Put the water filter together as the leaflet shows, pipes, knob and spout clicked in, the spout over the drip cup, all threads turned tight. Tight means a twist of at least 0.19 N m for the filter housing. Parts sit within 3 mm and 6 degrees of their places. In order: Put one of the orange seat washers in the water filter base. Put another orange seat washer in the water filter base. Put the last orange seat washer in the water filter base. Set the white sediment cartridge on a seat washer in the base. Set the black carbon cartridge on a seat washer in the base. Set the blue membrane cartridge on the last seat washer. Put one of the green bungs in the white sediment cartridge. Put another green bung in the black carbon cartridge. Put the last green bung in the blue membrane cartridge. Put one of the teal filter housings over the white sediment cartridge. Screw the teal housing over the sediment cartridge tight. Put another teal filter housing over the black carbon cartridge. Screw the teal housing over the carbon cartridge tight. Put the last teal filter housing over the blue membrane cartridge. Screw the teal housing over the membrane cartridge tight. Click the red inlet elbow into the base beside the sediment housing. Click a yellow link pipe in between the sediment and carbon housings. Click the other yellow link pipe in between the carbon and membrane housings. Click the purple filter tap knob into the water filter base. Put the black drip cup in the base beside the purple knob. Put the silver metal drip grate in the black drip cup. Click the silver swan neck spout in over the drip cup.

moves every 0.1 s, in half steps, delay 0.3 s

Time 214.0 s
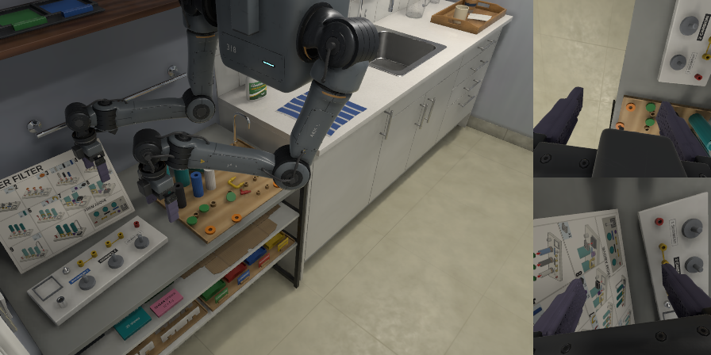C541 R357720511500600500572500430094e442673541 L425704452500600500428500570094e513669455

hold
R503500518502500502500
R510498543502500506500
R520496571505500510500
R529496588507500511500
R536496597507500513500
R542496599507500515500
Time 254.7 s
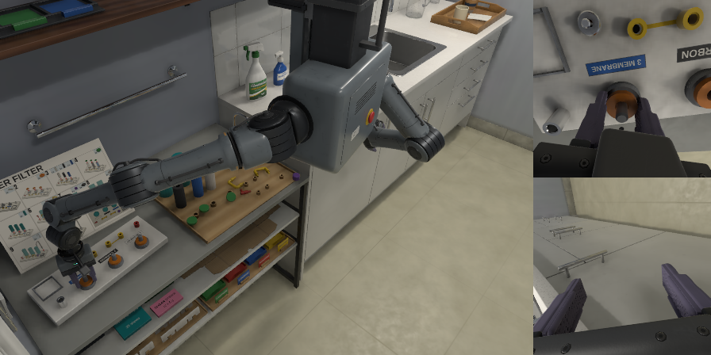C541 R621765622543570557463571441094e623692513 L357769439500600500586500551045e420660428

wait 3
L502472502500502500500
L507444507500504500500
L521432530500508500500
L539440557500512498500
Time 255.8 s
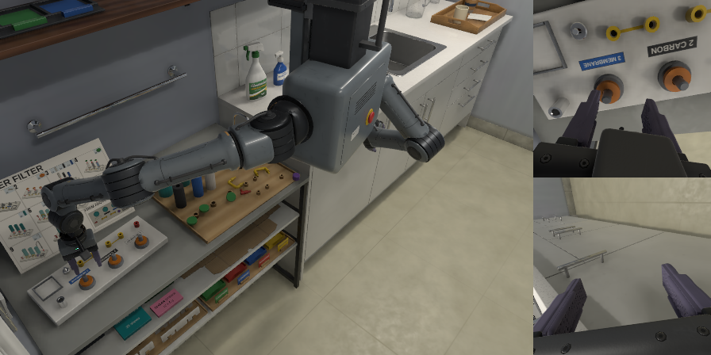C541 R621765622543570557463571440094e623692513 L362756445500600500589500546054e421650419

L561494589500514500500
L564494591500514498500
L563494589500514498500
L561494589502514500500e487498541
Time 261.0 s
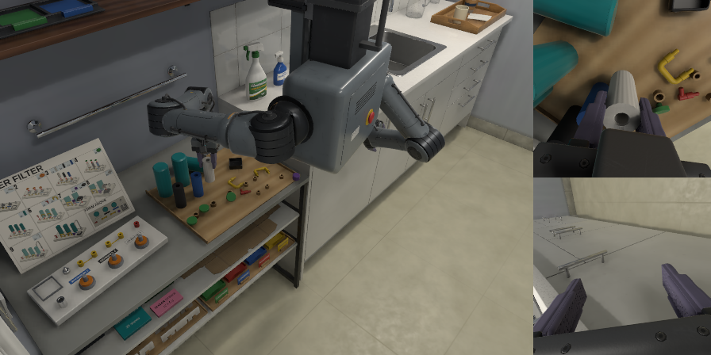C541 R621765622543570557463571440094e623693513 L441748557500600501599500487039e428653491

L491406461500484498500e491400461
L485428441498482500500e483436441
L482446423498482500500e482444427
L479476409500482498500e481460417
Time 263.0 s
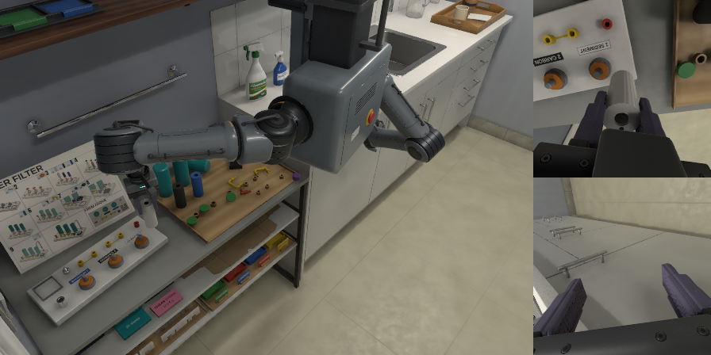C541 R621765622543570557463571440094e623693513 L399739485500600500589500546039e419632425

hold
L500502500
hold
hold
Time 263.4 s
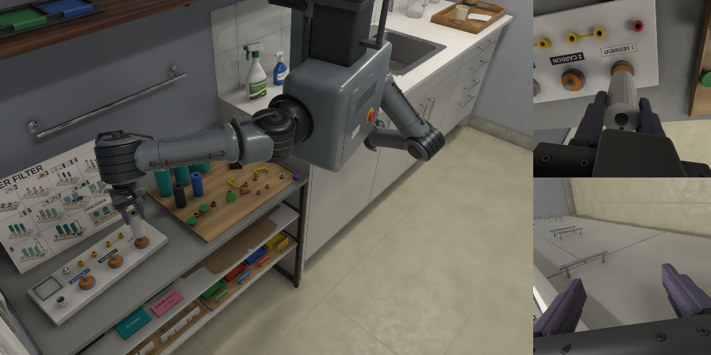C541 R621765622543570557463571441094e623692513 L391742479500600500586500551039e419636422

hold
L500508500
L500518500500500498500
L500526502
L500526502
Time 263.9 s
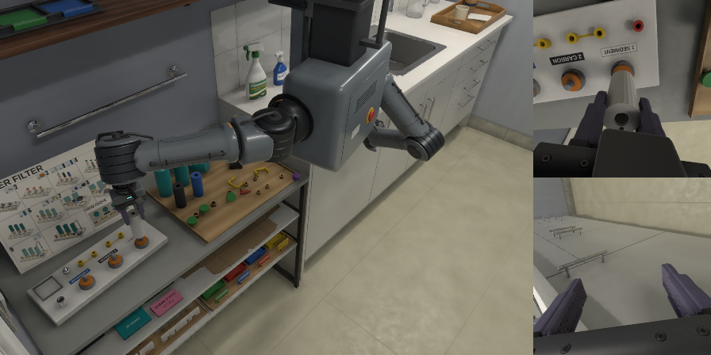C541 R621765622543570557463571441094e623692513 L391743479500600500586500550039e419636422

L500522500
L500518500
L498510500
hold
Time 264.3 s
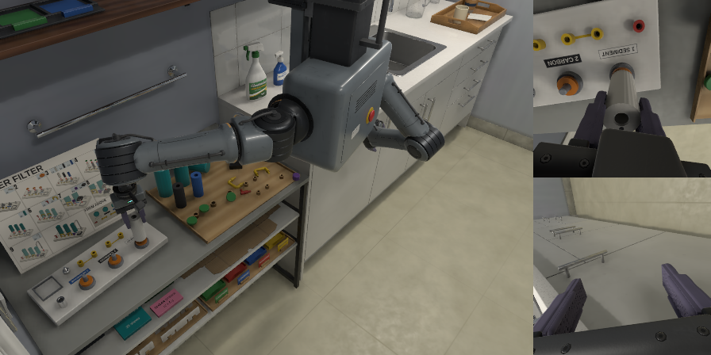C541 R621765622543570557463571441094e623692513 L391747480501600500586499551039e419639424

hold
hold
L500500500500500500517
hold
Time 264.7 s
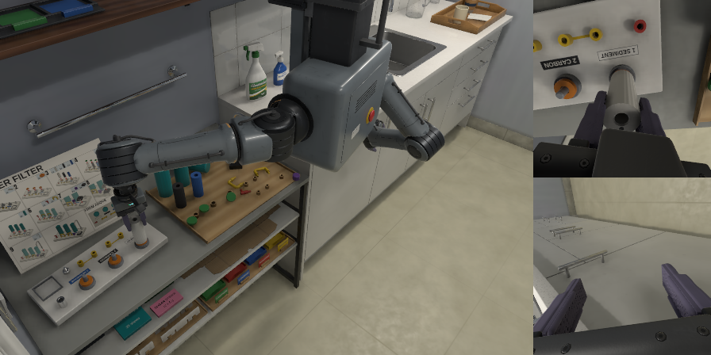C541 R621765622543570557463571441094e623692513 L391750480501600500586499550039e419640425

hold
hold
hold
hold
hold
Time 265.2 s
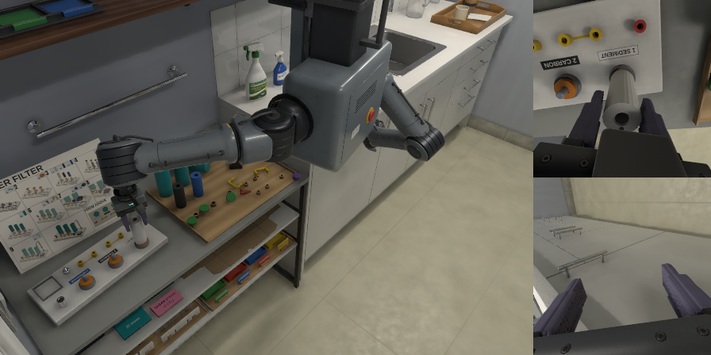C541 R621765622543570557463571441094e623692513 L391750479501600500586499550053e419640425

hold
L500474500
L502446504
L510432525
L524438550e494466521
Re500500500 L536470575
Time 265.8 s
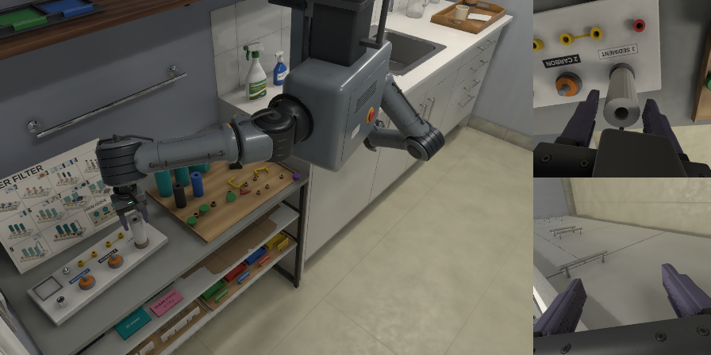C541 R621765622543570557463571441094e623692513 L391746480501600500586499551056e419639424

L542508591
L546530593e485514584
L544528595
L544530593
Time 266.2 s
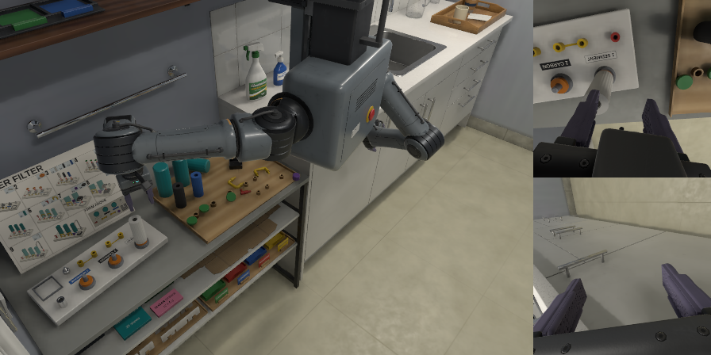C541 R621765622542570557463571441094e622691514 L396737492500600500586500550056e418634428

L544530593
L544532593500500502500
L542530591e511522585
L534524573e512516573
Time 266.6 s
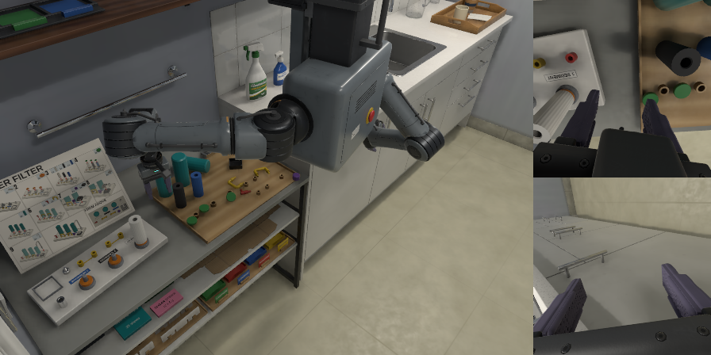C541 R621765622543570557463571441094e623692513 L406743513501600500586500551056e415638446

L524516554
L514510527
hold
hold
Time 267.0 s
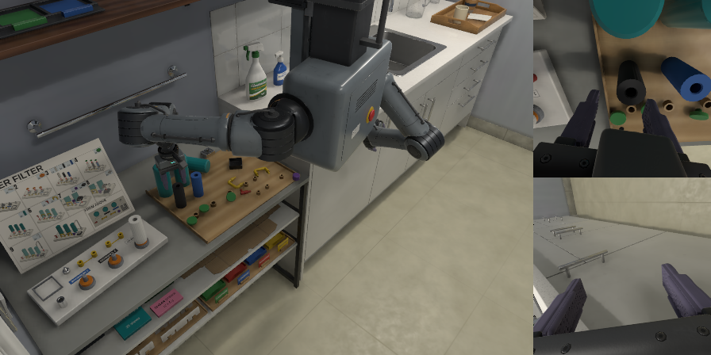C541 R621765622543570557463571441094e623692513 L415749530500600500586500551056e417643465

hold
hold
hold
L498514498
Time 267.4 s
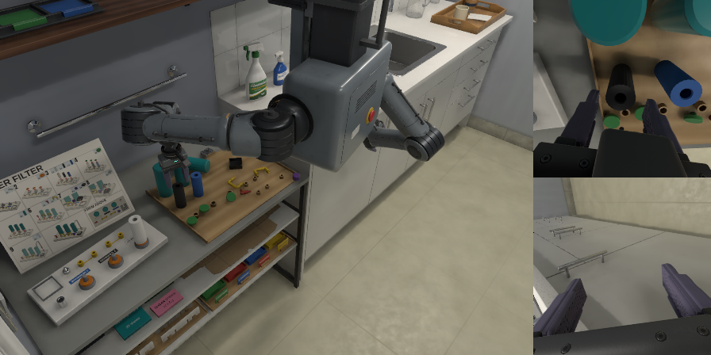C541 R621765622543570557463571441094e623692513 L416750532500600500586500551056e418645469

L496530496
L498540498
L500540500
L500532500502498500500
L500522498
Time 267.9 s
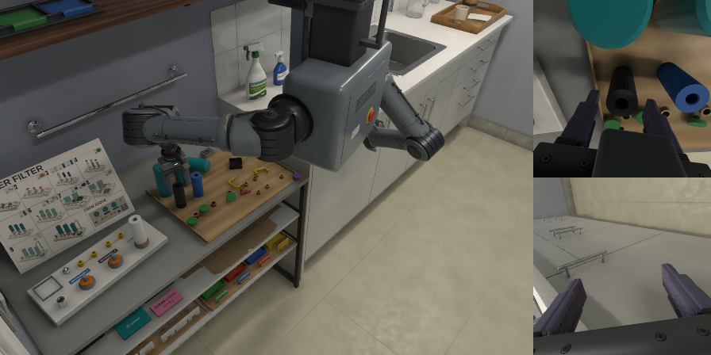C541 R621765622543570557463571441094e623692513 L415754532500600500586500551056e418646469

L498510498500500500500
hold
hold
L502500500500500500495
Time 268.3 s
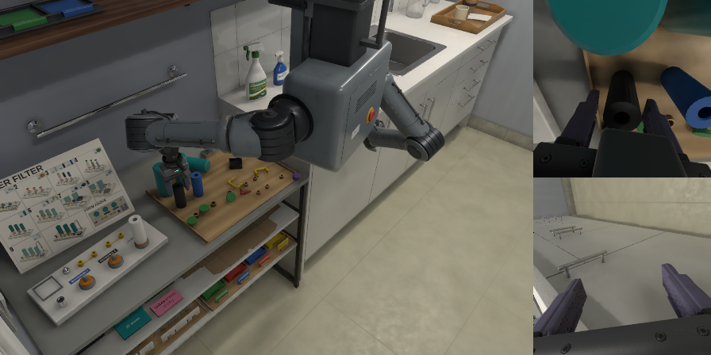C541 R621765622543570557463571441094e623692513 L415760532500600500586500551056e419651470

hold
hold
hold
hold
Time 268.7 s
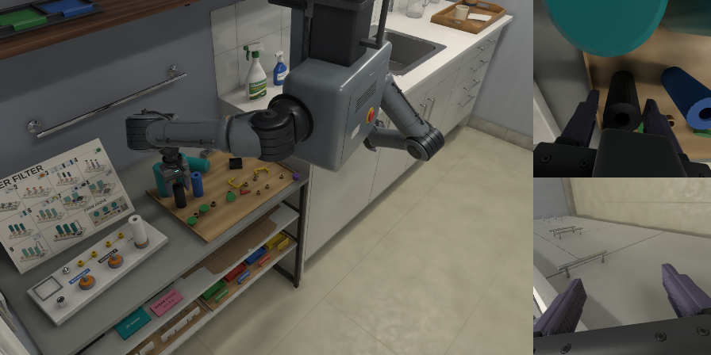C541 R621765622543570557463571441094e623692513 L416760532500600500586500551056e419651470

L500500500500500500495
hold
L498500500500500500495
hold
